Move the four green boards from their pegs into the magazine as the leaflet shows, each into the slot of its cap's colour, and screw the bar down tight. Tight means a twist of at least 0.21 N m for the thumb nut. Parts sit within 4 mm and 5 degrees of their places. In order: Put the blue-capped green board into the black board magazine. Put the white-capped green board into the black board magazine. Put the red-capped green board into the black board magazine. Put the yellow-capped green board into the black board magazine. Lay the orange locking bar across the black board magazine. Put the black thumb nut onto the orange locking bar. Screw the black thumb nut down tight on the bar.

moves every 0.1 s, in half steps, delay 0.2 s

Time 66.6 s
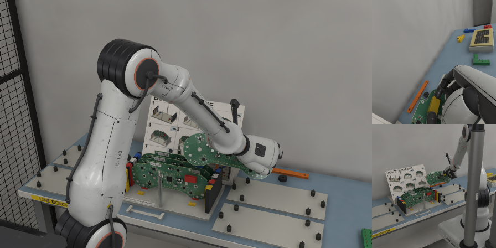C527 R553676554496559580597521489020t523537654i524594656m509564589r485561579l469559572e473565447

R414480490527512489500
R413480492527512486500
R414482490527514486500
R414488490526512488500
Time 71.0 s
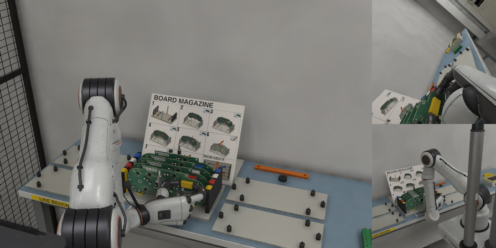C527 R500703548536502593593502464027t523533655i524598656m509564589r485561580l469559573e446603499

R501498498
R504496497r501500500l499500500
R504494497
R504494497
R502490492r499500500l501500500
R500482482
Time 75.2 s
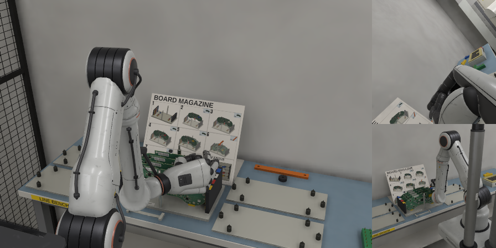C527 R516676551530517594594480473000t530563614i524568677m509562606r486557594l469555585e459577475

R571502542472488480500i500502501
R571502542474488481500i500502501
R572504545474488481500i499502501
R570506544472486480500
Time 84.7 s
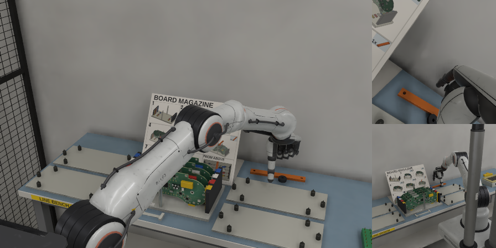C527 R581712591501600502535497594099t522484675i522648676m509562606r486557594l470555585e507617483

Rt500515501i500484501
Rt500512500i500488500
Rt499513500i499488500
Rt499513500i499488500
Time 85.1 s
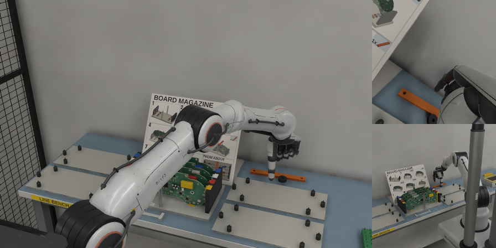C527 R581712591501600502535497594073t522501677i522629678m509562606r486557594l470555585e507617483

Rt500512500i500488496
Rt501509498i501488489
Rt501509493i502488481
Rt500510485i502489484
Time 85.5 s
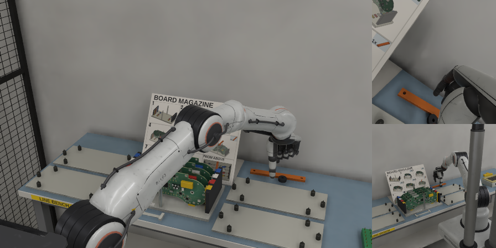C527 R581712591501600502535497594048t521517677i521612675m509562606r486557594l470555585e507617483

Rt500507485i501490491
Rt500503491i500497498
Rt501506492i500496499
Rt501508496i500499500
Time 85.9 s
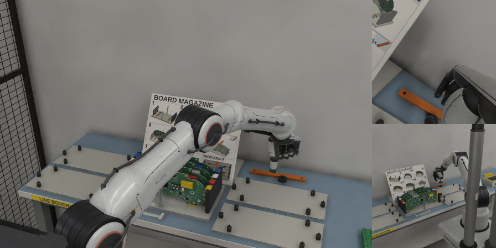C527 R581712591501600503535497594030t522529662i524598657m509562606r486557594l470555585e507617483

Rt500502501i501496499m500500498r500500498l500500499
Rt500498499i500498500m500501500r500500499l501500500
Rt501500498i500499500
Rm500500501r500500501
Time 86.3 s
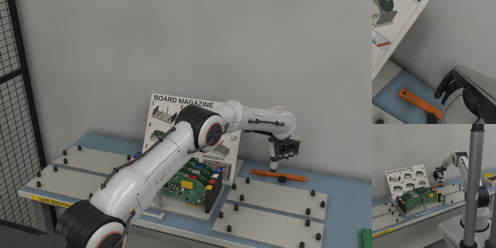C527 R581712591501600502535497594022t523535657i524595656m509562605r486557594l470555585e507617483

Rt501505499
Rt501506499i501496499m500500499r500501499l500500499
Rt500503500i500499500m500500501r500501500l500500499
Rt500502499i500498499m500500499r500500499
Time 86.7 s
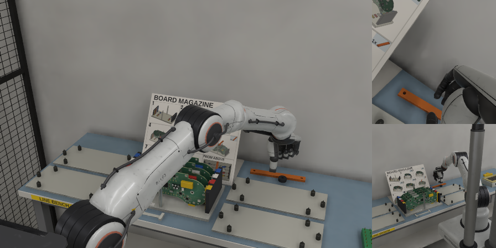C527 R581712591501600502535497594020t524537655i524594656m509562605r486557594l470555585e507617483

Rt500500501i500502500m500500501r500500501l500500501
Ri500501500
hold
R501506503500498500500
R504522511500496500500t500500499
R507540514503492499500
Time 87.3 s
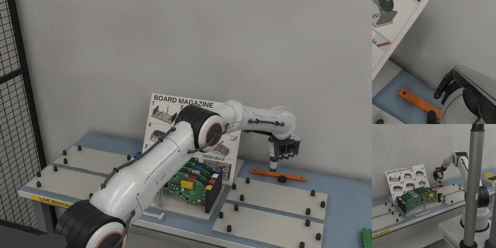C527 R581712591501600502535497594017t524540655i525594656m509562606r486557594l469555585e507617483

R508550517503490499500
R507546512503494499500
R502536505503498499500
R502524501
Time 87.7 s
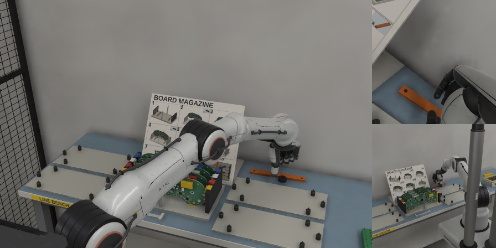C527 R583721594501600503529497596017t524540654i525594656m509562606r486557594l469555585e510629485

R503516499
R506512496
R509506495
R506502496
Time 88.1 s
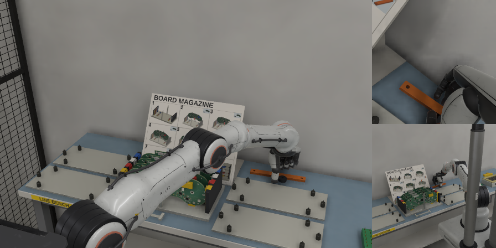C527 R584727595501600504529496596017t524540654i525594656m509562606r486557594l469555585e511635486

R502502496
Rt500499501
hold
hold
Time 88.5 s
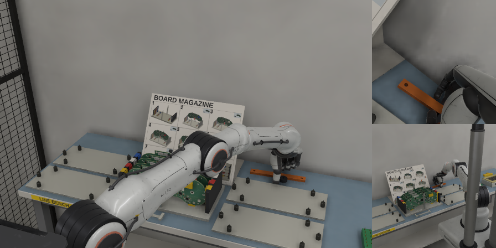C527 R585728594501600504529496596016t524540654i525594656m509562606r486557594l469555585e511637486

Rt499498501
Rt500504500i500496500
hold
Rt500504500i500495500
Ri500495500
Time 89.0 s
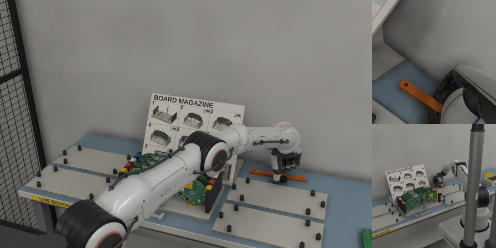C527 R585728594501600504529496596015t525541655i525593656m509562606r486557594l469555585e511637486

R498502499
R498506499t500503500i500501500
Ri500501500
R498508499t500503500
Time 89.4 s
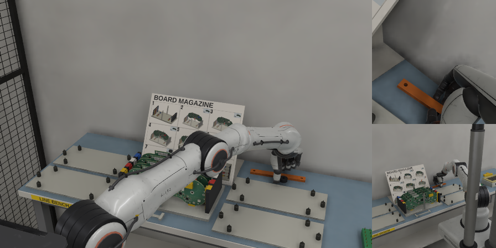C527 R585728594501600504529496596010t525544654i525588656m509562606r486557594l469555585e511637486

R498508499t500503500
Rt500502499i500498499m500500499r500500499l501500499
Rt500506498i501493498m500500496r500500496l501501496
Rt501511496i502489496m500499495
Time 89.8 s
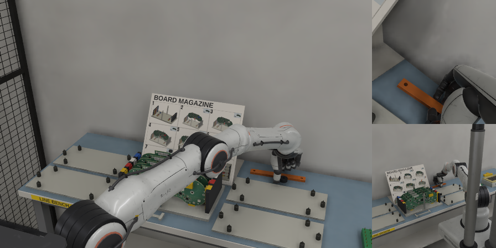C527 R585728594501600504529496596009t525545654i525589656m509562606r486557594l469555585e511638486

Rt501512496i502489496m500500495r500500496l501501496
Rt501513496i502489496m500500495r500500496l501501496
R496508498m500500496r500500496
Rm500500496r500501496l500501497
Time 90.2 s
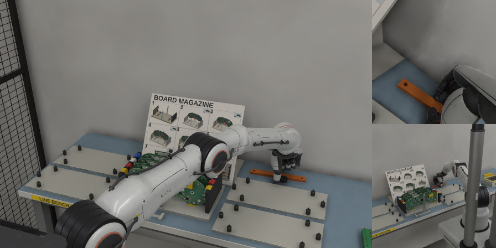C527 R585728594501600504529496596006t525546653i526586655m509561600r486557589l470557580e512638486

Rm500500496r500501496l500501497
Rm500500496r500501496l500501497
Rm500500496r499501496l500501497
R496498500
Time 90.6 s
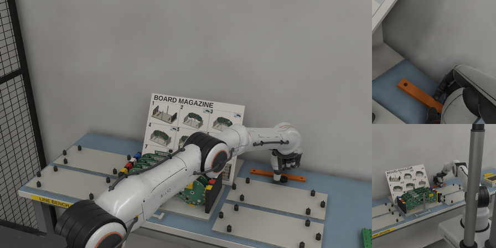C527 R585728594501600504529496596006t525546654i526586656m509562595r486558585l470558576e512638486

R493478501m500502498r499502498l500501498
R492450498
R493418492500502500500
R491408476494510504500m500501499r500502499
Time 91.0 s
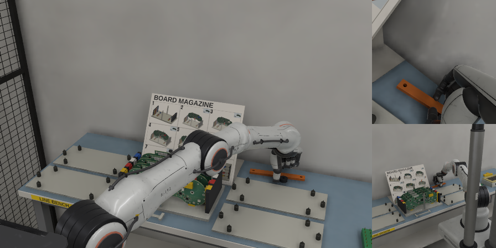C527 R585726595501600504529496596006t525547654i526586656m509563590r485560580l469560573e511637486

R485408457488520507500
R476412442485526508500
R468418436483528508500
R463424438481530507500
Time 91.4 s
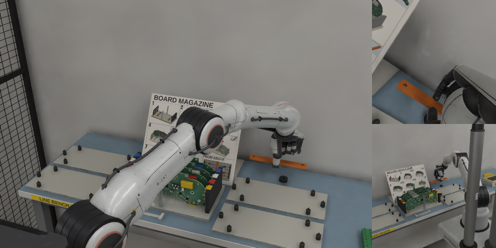C527 R582707588498600499539501592007t525547654i526586656m509564589r486561580l469560572e508619483

R457426437481532507500
R450432441484534506500
R442436446484534506500
R434442453485534504500
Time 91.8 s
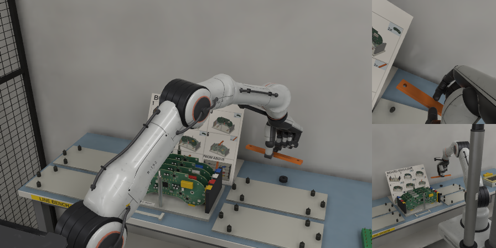C527 R574691574492599491559512580007t525547654i526586656m509564589r486561580l469560572e500598477

R427448459486536502500
R420452469487536500500
R415458478487536498500
R413466488488534497500
